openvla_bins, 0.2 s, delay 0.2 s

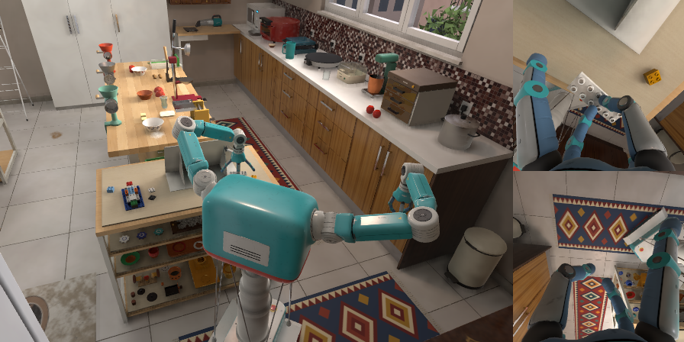R 622 177 1505, -3 82 57, -94 -21 25, 18, tips 0 -15 123, 95 0 110, 0 16 123, -96 0 108. L -101 1 1873, -5 82 57, -12 -58 81, 8, tips 0 10 123, 87 0 116, 0 -12 123, -86 0 116. Base. Camera 1202, 4 -83 -56

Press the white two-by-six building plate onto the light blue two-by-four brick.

128 128 128 128 128 128 39 128 128 128 128 128 128 128 128 128 128 128 128 99 112 106 127 142 138 0 128 127 127 126 128 129 128 128 128 130 128 129 128 128 128
